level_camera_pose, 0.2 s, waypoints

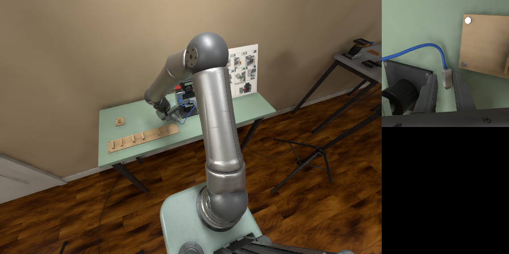R -87 630 530, 36 91 21, -80 42 -42, 21. Base. Camera 665, 0 81 59, 100 0 0
R478657383536591521420542458021 B500500500

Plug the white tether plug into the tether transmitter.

R479660383537591521420542457021
